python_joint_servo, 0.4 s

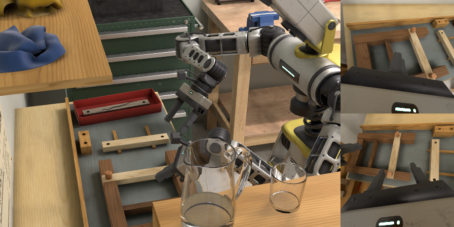R joints 81 30 -79 122 -136 88 74, 471 -35 1047, 67 16 -72, 24 -97 0, 70. L joints 39 26 -24 103 -139 77 3, 578 145 1004, 64 -38 -67, -50 -86 0, 0. Torso joints 436. Base. Camera 921 1231 1910, -28 -81 -52, -95 32 0
right.servo_j([1.411, 0.522, -1.375, 2.124, -2.367, 1.541, 1.290])
right.gripper.move(0.070)
left.servo_j([0.673, 0.454, -0.414, 1.792, -2.418, 1.346, 0.046])
left.gripper.move(0.000)
torso.move(0.436)
base.move(0.000, 0.000, 0.000)

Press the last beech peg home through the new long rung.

finish()
